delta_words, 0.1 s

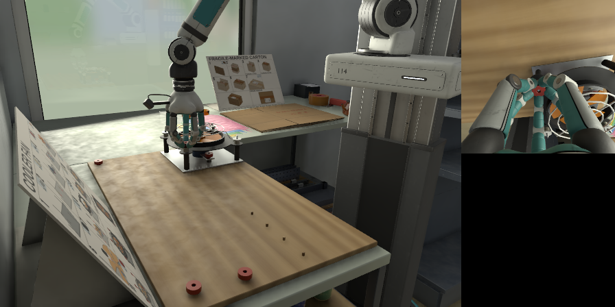R -125 319 1000, 0 100 0, 55 0 83, 18, tips 0 -16 146, 15 -7 146, 12 13 146, -9 15 146, -16 -3 146. Base. Camera 1243, 0 33 94, 100 -1 0

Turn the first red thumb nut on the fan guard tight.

R up 1 tipaway 0 close 15t500516491i480517484m481484485r511479486l525496485 B500500500
